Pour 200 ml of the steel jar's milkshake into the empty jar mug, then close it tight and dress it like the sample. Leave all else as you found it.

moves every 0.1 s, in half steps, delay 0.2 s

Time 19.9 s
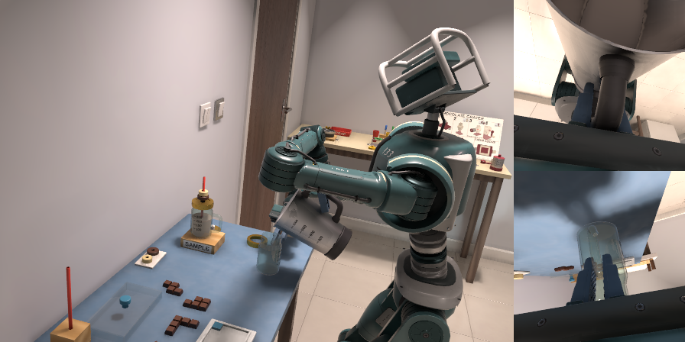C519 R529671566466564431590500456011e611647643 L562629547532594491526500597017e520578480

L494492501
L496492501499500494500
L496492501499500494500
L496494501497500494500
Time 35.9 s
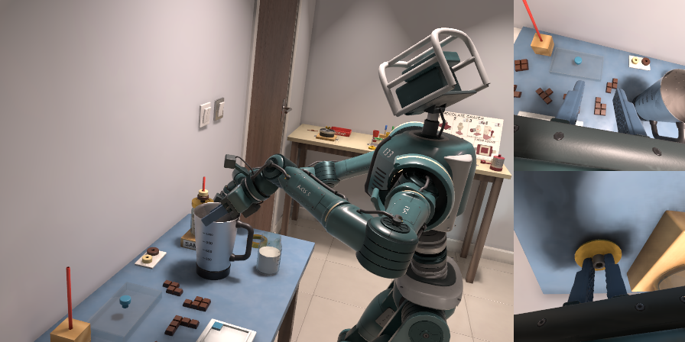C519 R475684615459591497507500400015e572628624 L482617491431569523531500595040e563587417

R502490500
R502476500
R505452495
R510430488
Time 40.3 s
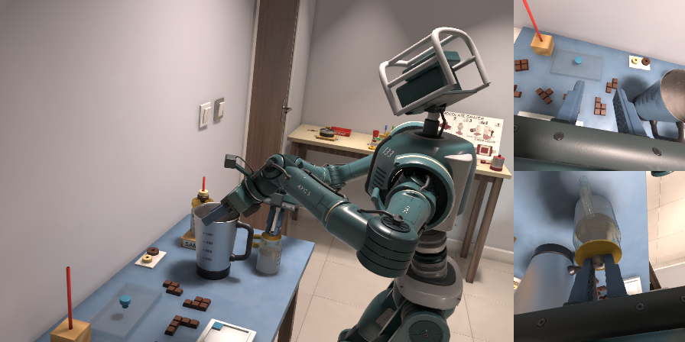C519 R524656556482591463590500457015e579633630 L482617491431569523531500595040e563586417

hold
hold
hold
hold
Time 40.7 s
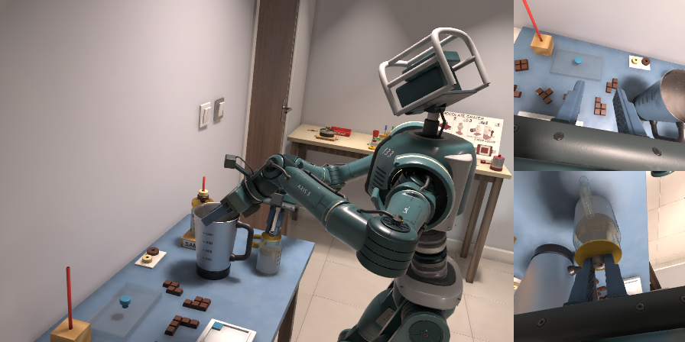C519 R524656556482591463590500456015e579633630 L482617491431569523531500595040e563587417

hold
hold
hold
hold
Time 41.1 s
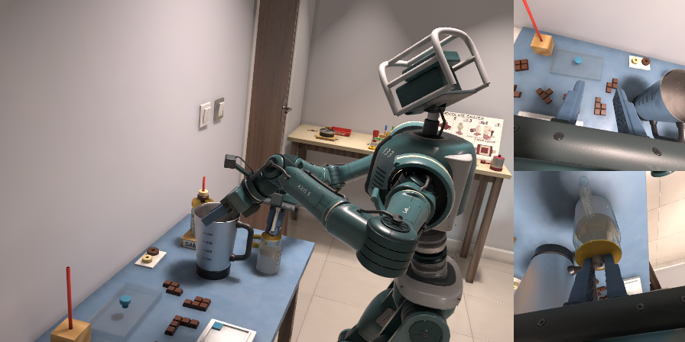C519 R524656556482591463590500456015e579633630 L482617491431569523531500595040e563587417

hold
hold
hold
R500500502500500500515 L505500515505494495503
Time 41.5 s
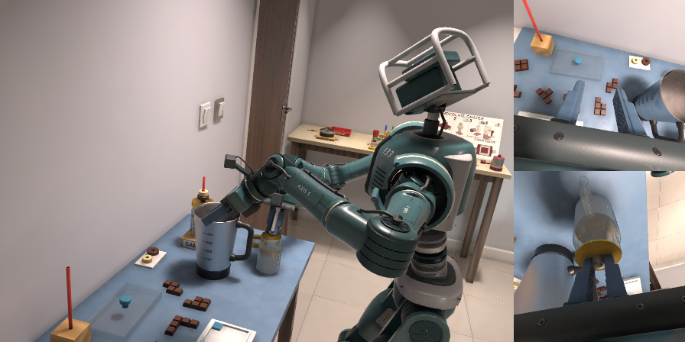C519 R524656556482591463590500456015e579633630 L482617491431569523531500595040e563587417

R500498502 L512502532512486490507
R503490506 L521504561519474482500
R506480511 L527506583526464475511
R517470529 L532510598531458470500
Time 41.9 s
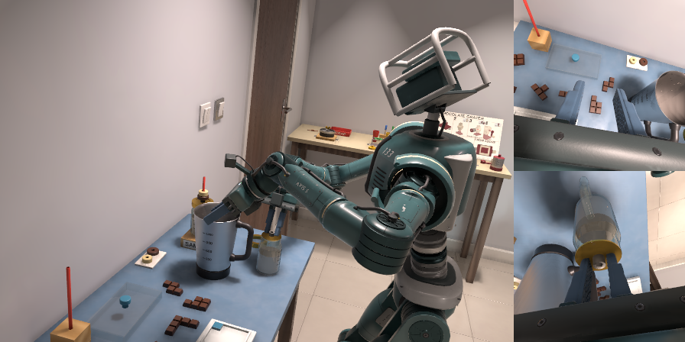C519 R524656556482591463590500456026e579633630 L483617494432570522526495596040e560585419

R529466550 L535512606533452468514e414464576
R545470569 L536512609531448470500e414462590
R553478584 L535516607529446470505e422468599
R557480593 L535520607527446471500
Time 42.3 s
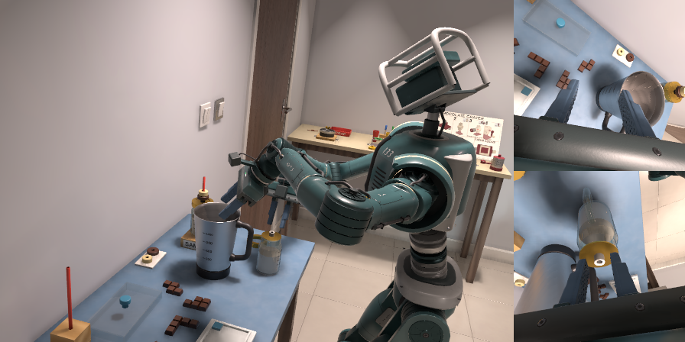C519 R528650562482591463590500456030e582631635 L490619514442579519493472596055e543579431

R559482593 L537522605525444471504
R559482593 L537526607525442471500
R559482593 L535528606523442471505e458500609
R559482595500500498500 L535532604519442472500e467504613
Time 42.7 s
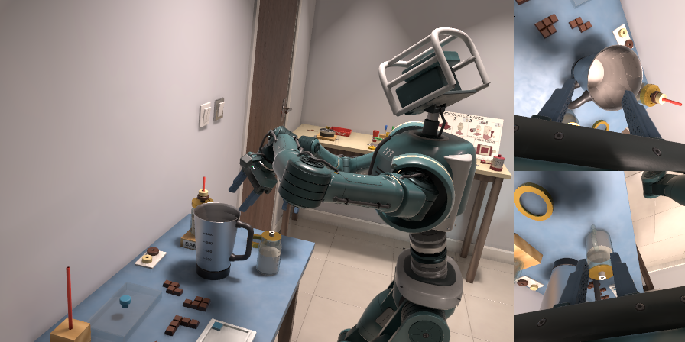C519 R540645581481591463590501456030e596629651 L498623537454588514450461577064e528574454

R559482595 L534538602518442475504e475516612
R558482595 L534544600516440475500e483524611
R557482593 L534550598514438475505
R556484588 L533556594510438476500
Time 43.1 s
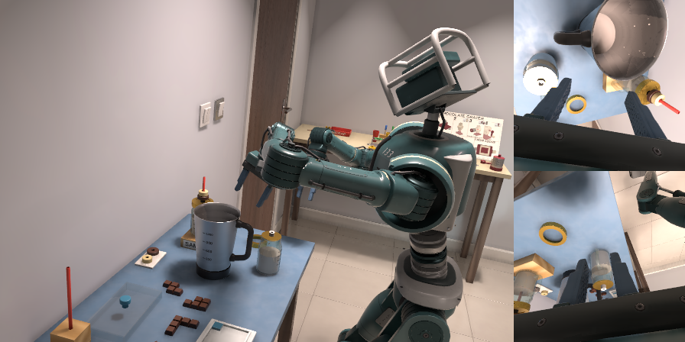C519 R553641601482591463590500456030e617622664 L506630560468594510416467542073e521575478

R548484579 L532564588508438476504
R535488561 L528574578506436479500
R523492541 L524582569504436479504
R511496518 L520586557503440481500e522554567
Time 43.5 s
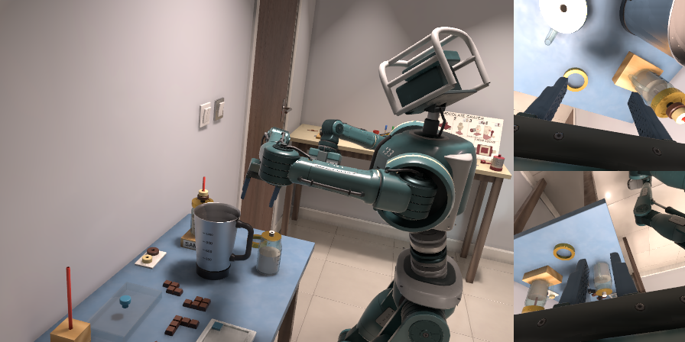C519 R565637620482591463590500457030e641606671 L514642580483598505402483497082e520583502

R503500506 L516584544501446484500e522548557
L509566529500458488500
L505544515499474492500
L503518506499488496500
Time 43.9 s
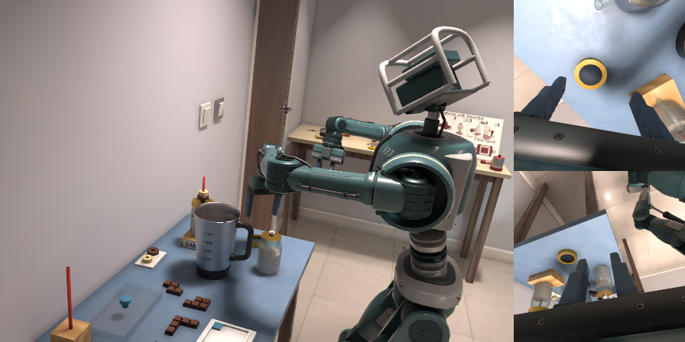C519 R569636625482591463590500457030e648598671 L519660592496600501411497454086e525595517

L500506500500496500503
hold
hold
hold
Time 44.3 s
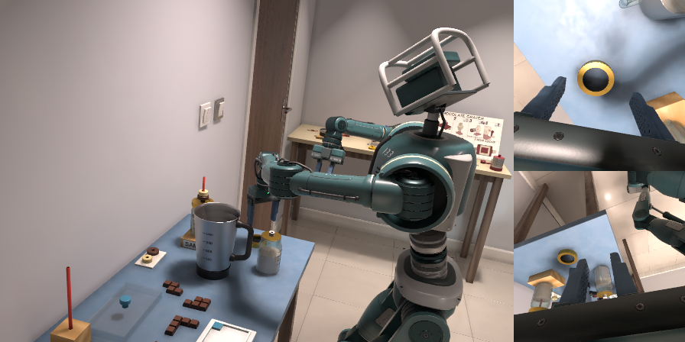C519 R569636625482591463590500457030e648599671 L520666594500600500418500443089e527599520

hold
L500508502
L499520506
L496540511
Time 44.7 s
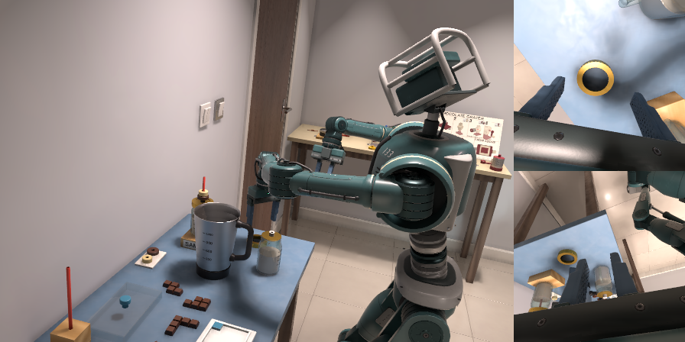C519 R569636625482591463590500457030e648599671 L520666594500600500418500443089e527599520

L494552513502500500497
L494560511
L494560511
L495554509
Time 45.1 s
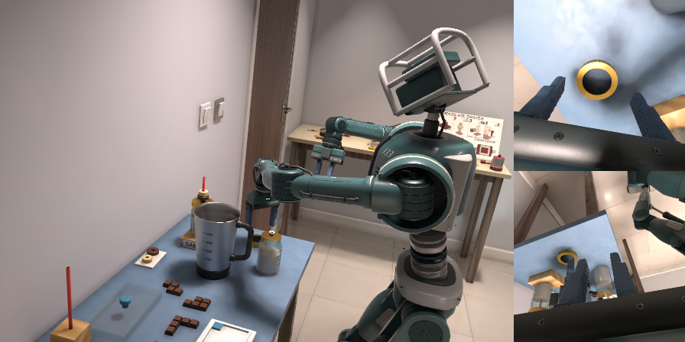C519 R569636625482591463590500457030e648599671 L519674596500600500418500443086e529603523

L499542506
L498528502500500500500
L500516500500500500497
L500508500
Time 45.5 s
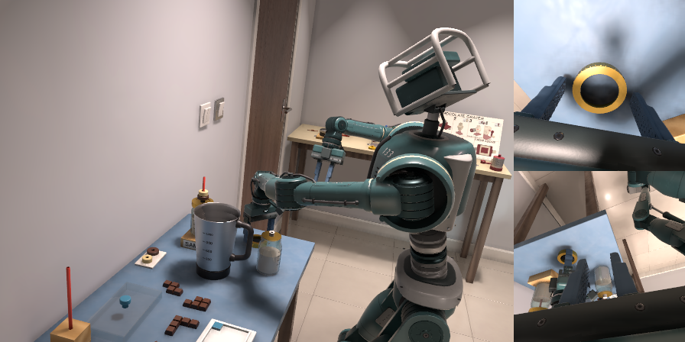C519 R569636625482591463590500457030e648599671 L518685598500600500418500443086e533610527

hold
L500500500
L500500500500500500460
L500500500500500500460
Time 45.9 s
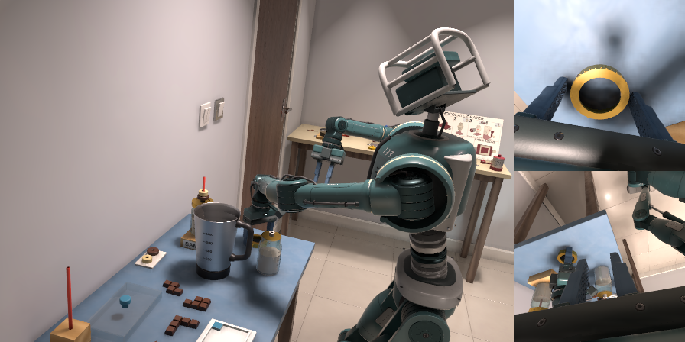C519 R569636625482591463590500457030e648599671 L518687598500600500418500443083e534611527

L500500500500500500460
L500500500500500500490
L500500500500500500490
L500500500500500500490
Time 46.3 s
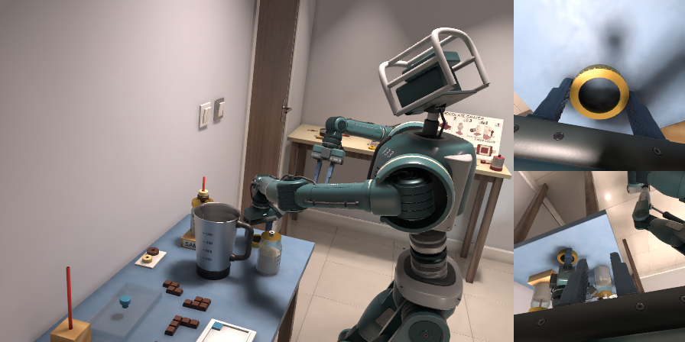C519 R569636625482591463590500457030e648599671 L518687598500600500418500443070e534611527

hold
hold
hold
hold
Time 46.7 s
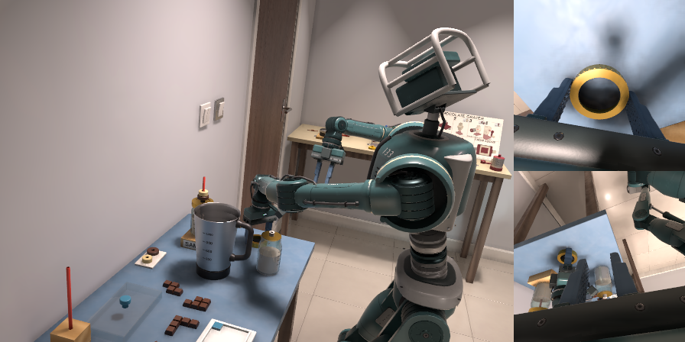C519 R569636625482591463590500457030e648599671 L518687598500600500418500443070e534611527

L500490500
L502478500500496500500e491482497
L502462498500484500500
R500500498 L501448494500472500500
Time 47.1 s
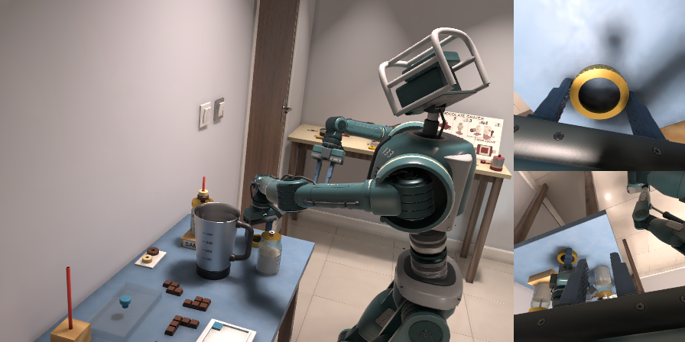C519 R569636625482591463590500457030e648599671 L518687598500600500418500443070e534611527

R494506489498500500500 L501436492500458500500
R486514478494500503506 L502430487500446500500
R473526460489500506500 L503430483500438498500
R461536442485500507505 L504432477500436500500e480462467
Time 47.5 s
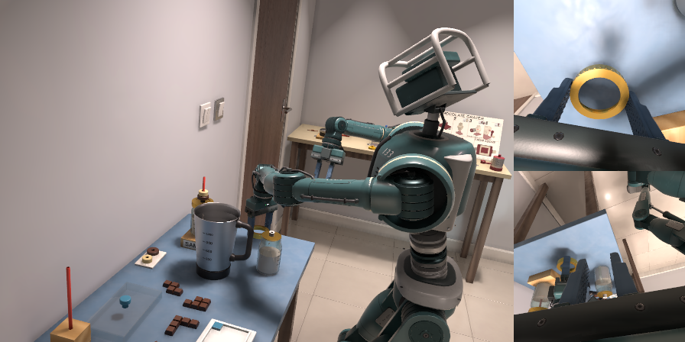C519 R568636624482591463590500457030e647600671 L518676597500600500431500428070e530605524

R451542429481500507500 L505434471500434500500e479458461
R446546424479502510505 L506438466500434500500
R446548422479502510500 L507442460500434500500
R445548420479500510505 L510446454500434500500
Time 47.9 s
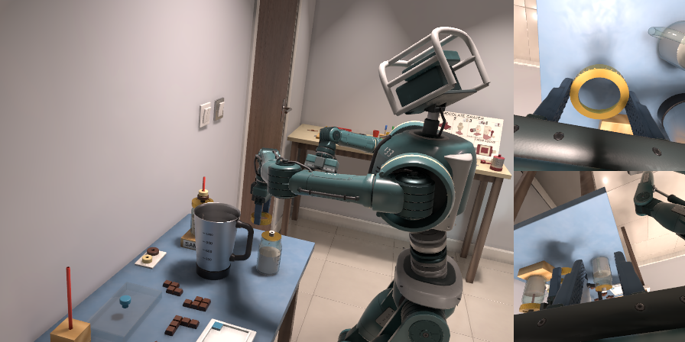C519 R560644613478586453590500457040e639613669 L519661592500600500471500404070e526597517

R443546421480500512500 L511454445500434498500
R446546424480502512504 L510462439500434498500e485476438
R451544429481502509500 L511472435500434500500
R456538437483500509500 L512482433500434500500
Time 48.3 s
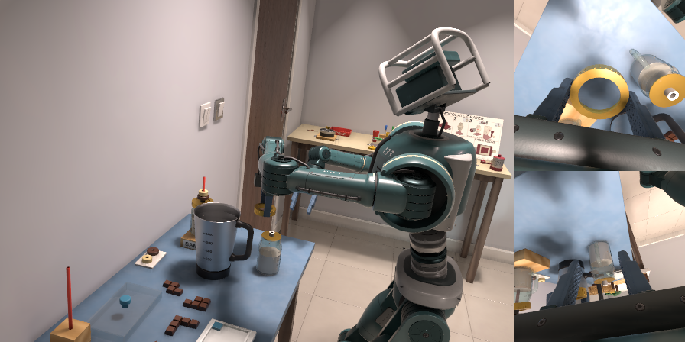C519 R548654596472576441590500456050e629629662 L521650583500600500519500402070e522592507

R468528455487500506500 L511496433500436500500
R479518471492502503500 L511508433500436500500
R490508488496502503500 L510522441500438500500
R497502496498500502503 L508528454500446498500
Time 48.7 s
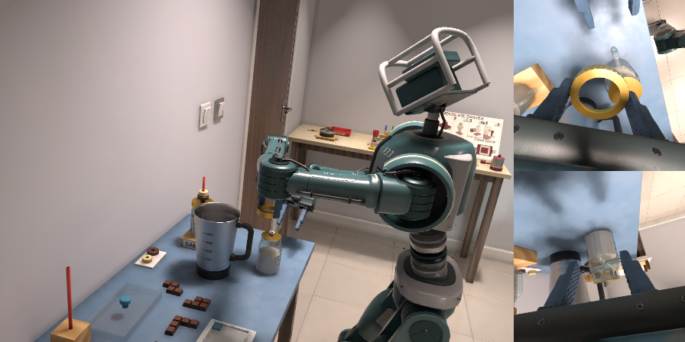C519 R538662583467566432590500456054e623640653 L523645568499600500562501422070e519589493

R500500502500500500500 L507526468500460498500
L503520481500474500500
L501512492
L500504498500496500500
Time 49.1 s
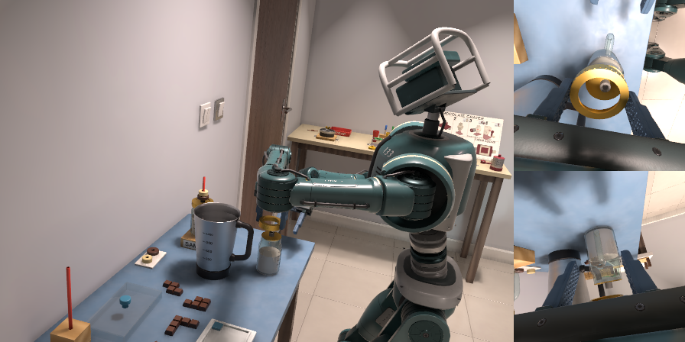C519 R537663582466564431590500456057e622642651 L524650558500600500588500452070e519592482

R500500500 L500500500
hold
hold
hold
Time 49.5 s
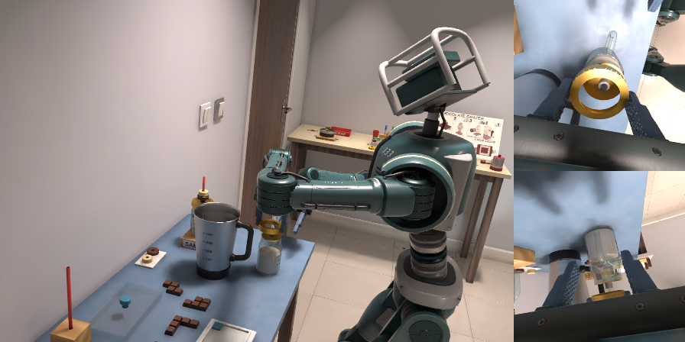C519 R537663582466565431590500456057e622641652 L524652557500600500590500457070e519593481

R497504492500500500495
R493506483500500500483
R484512468
R478516457500498500486
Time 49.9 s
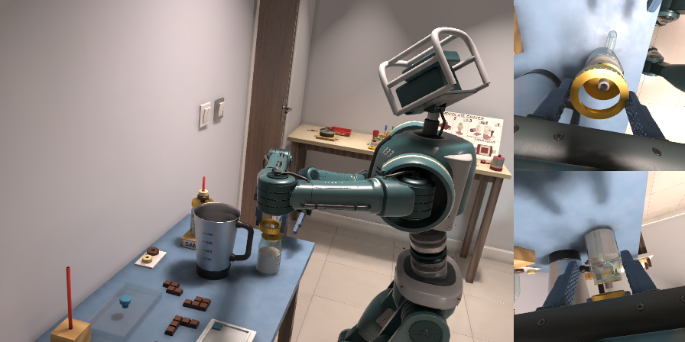C519 R537664581466565431590500456052e622642651 L525652557500600500590500457070e519593481

R478520453
R478520453500500502492
R483518462
R487514474
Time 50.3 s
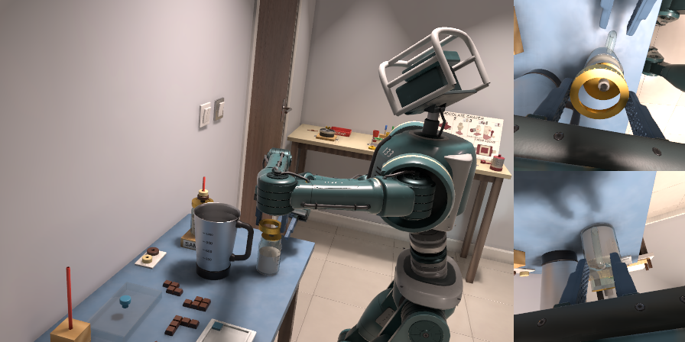C519 R533667573467565431590500456030e616645646 L524652557500600500590500457070e519593481

R493510485
R497506492
hold
hold
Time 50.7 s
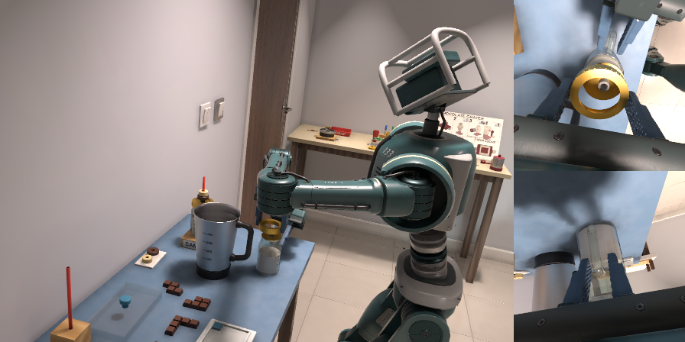C519 R530670567466564431590500456023e612648641 L524652557500600500590500457070e519593481

R500500500500500500477
hold
hold
R500500500
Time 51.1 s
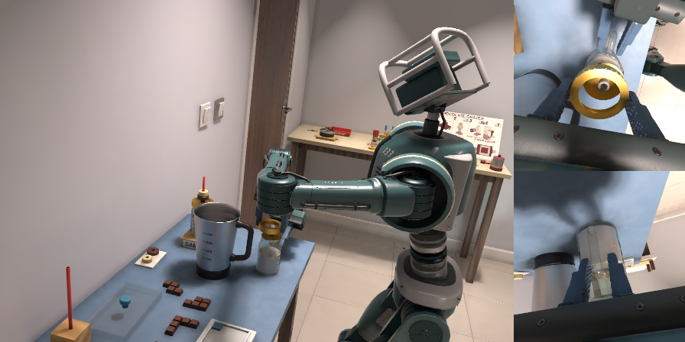C519 R529671567466564431590500456019e612648641 L525652557500600500590500457070e519593481

hold
hold
hold
hold
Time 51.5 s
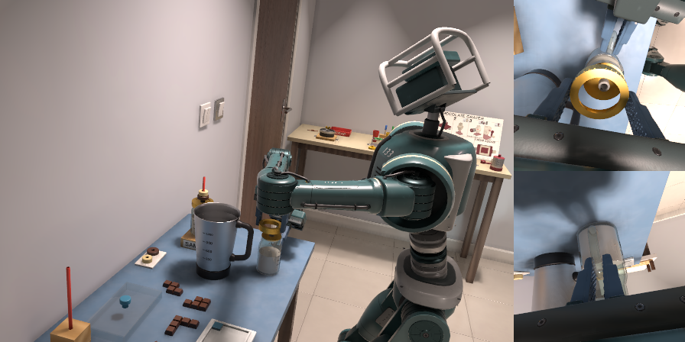C519 R529671567466564431590500456011e612648641 L525652557500600500590500457070e519593481

hold
L500502500
hold
L502506500
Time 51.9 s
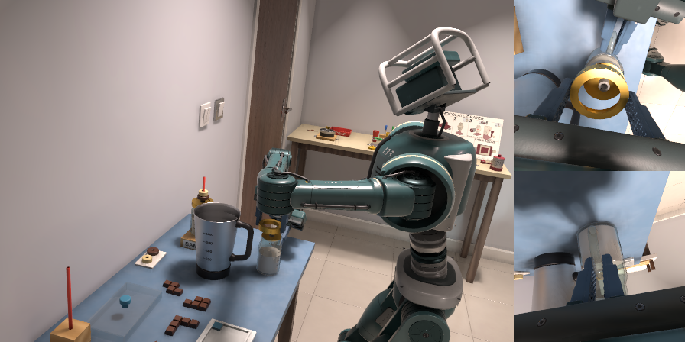C519 R529671567466564431590500456011e612648641 L525652557500600500590500457070e519593481

L504508499
L504510499
L504510499e500498500
L504510499
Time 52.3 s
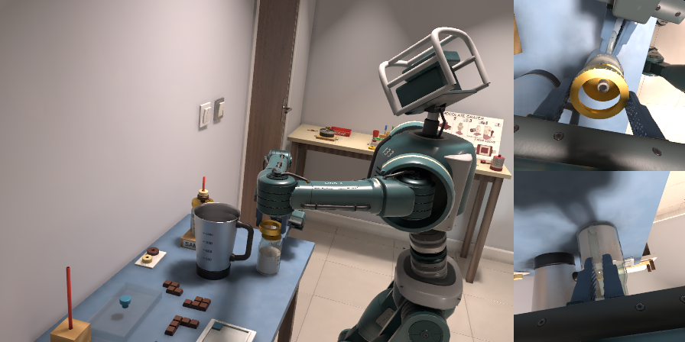C519 R529671567466564431590500456011e612648641 L525653557500600500590500457070e519594481

L504508501
L504510499
L502510500
L502510500
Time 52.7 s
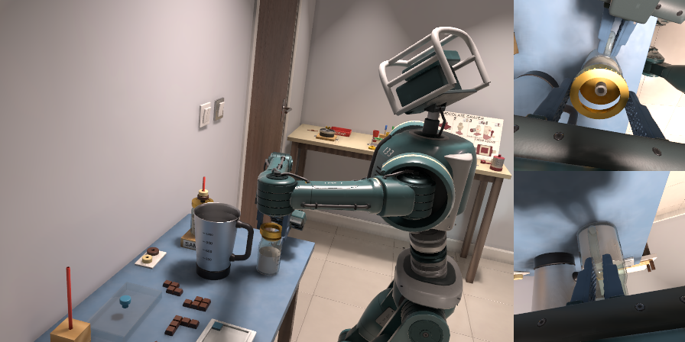C519 R529671567466564431590500456011e612648641 L526655557500600500590500457070e519594481

L500510500
L500512500
L500512500
L500500500
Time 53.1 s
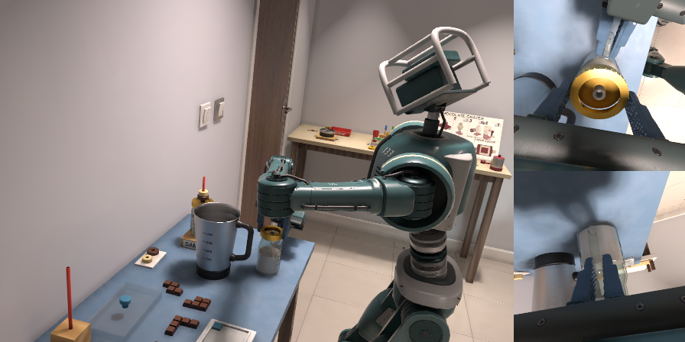C519 R529671567466564431590500456011e612648641 L526657557500600500590500457070e519595482

hold
hold
hold
hold
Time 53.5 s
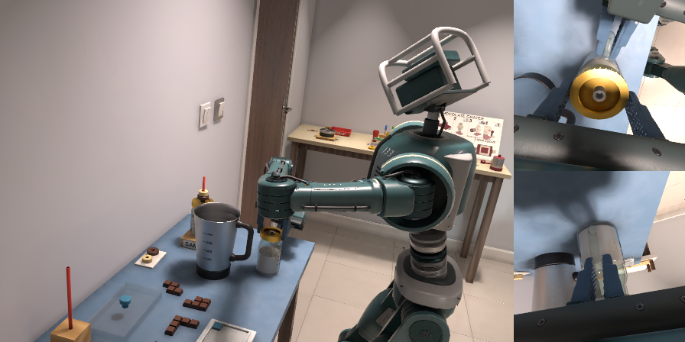C519 R529671567466564431590500456011e612648641 L526658556500600500590500457070e519595482

hold
hold
hold
L500502500
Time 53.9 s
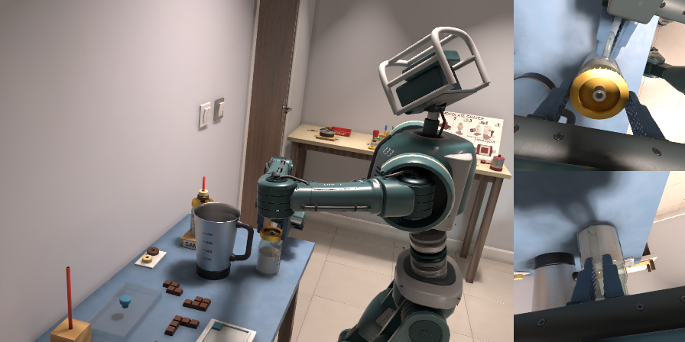C519 R529671567466564431590500456011e612648641 L526658557500600500590500457070e519595481

L500504500
L500506500
L500510500
L500512500
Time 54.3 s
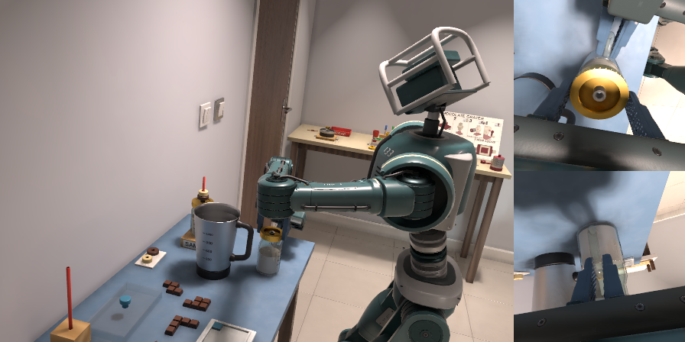C519 R529671567466564431590500456011e612648641 L526658557500600500590500457070e519595482

L500508500
L498504500500500502500
L498506500
hold
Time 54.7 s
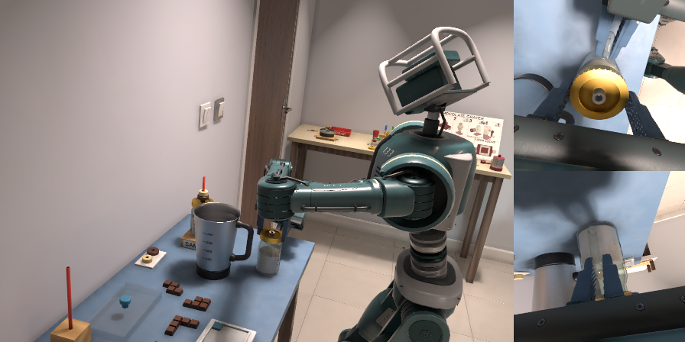C519 R529671567466565432590500456011e612648641 L526659556500600500590500457070e519596482

R500500500 L500500500500500500500
hold
L500500500500500502500
hold
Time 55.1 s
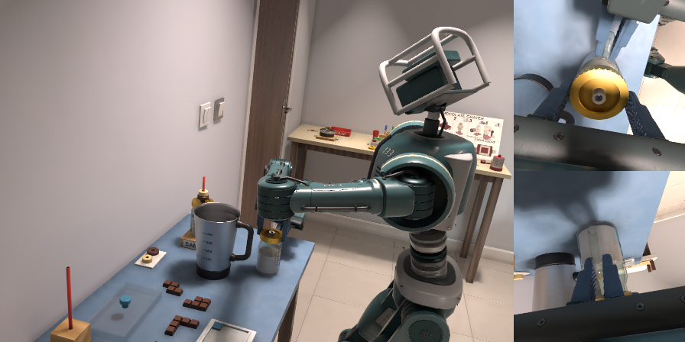C519 R529671567466565432590500456011e612648641 L526659556501600500590500457070e519596482

hold
hold
hold
L498500500500522502500
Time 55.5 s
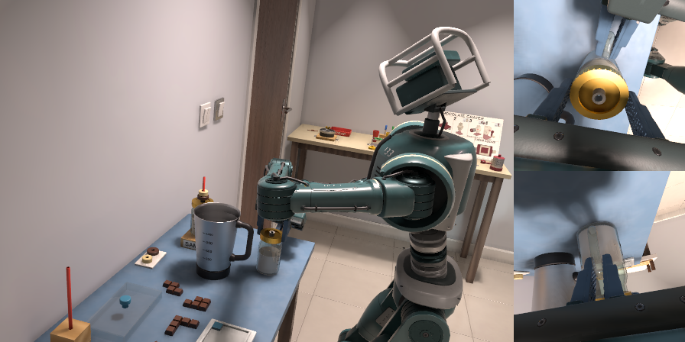C519 R529671567466564432590501456011e612648641 L526659556500600500590500457070e519596482

L498500500500546502500
L498500500500572502500
L498500500500592502500
L498500500500602502500e499486504
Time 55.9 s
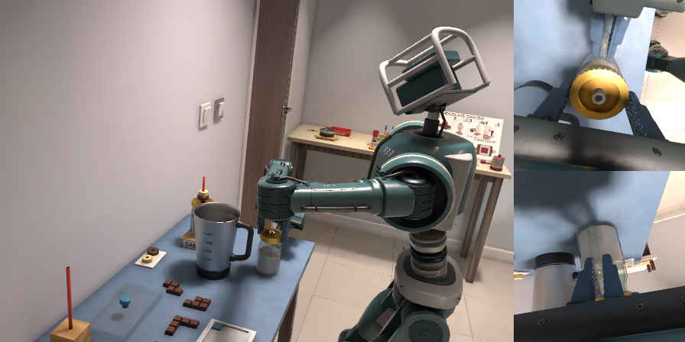C519 R529671567466565432590500456011e612648641 L526659556500600500582500443070e519596482

L498500500500604502500
L498500500500604502500
L498500500500604502500
L498500502500604502500e500494500
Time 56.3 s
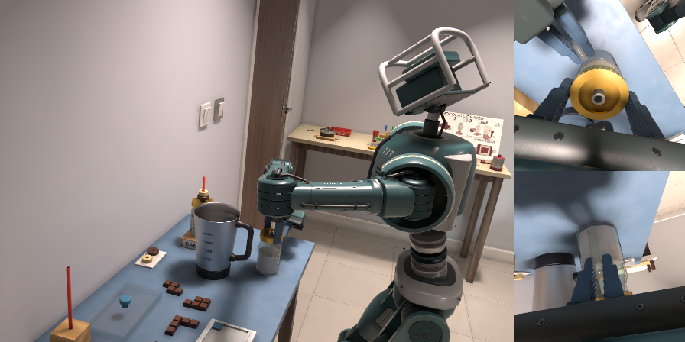C519 R529671567466565432590500456011e612648641 L526659556500600500525500403070e519594482

L498500502498604502500
L500500502498604502500
L500500500498604500500e499488504
L500500500498604500500
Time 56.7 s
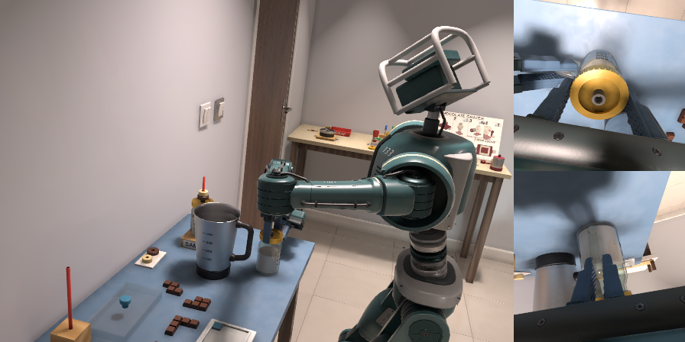C519 R529671567466564432590500456011e612648641 L526660557499600500450500413070e519594482

L500500500498604500500
L500500500498604500500
L500500500498604500500e500494500
L500500500498604500500
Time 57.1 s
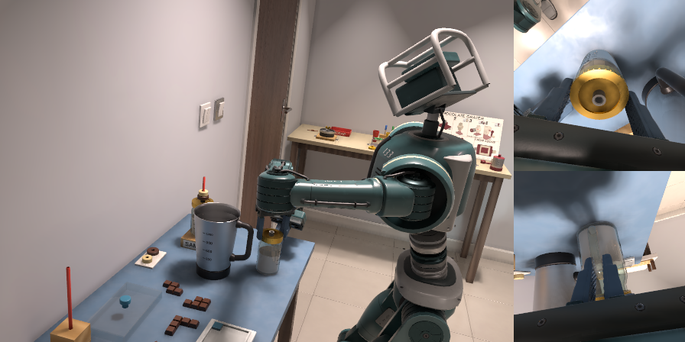C519 R529671567466564431590500456011e612649641 L526660557499600500404499472070e519592482

L500500500498604500500
L500500500498604500500e499490506
L500500500498604502500
L500500500498606502500
